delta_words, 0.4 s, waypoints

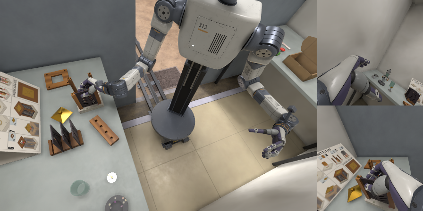R -310 697 471, -75 58 -32, -47 -12 87, 14, tips 15 32 125, 22 63 126, 4 60 125, -13 59 121, -28 60 109. L 505 598 221, -98 19 -6, 2 40 92, 96, tips 15 12 123, 21 -106 124, 4 -106 125, -13 -107 122, -28 -104 102. Base. Camera 855, 10 85 52, 99 -12 0

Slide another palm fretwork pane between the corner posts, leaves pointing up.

R up 12 open 1t500500500i500499500m500502500r500503500l500504500 L right 0 B500500500
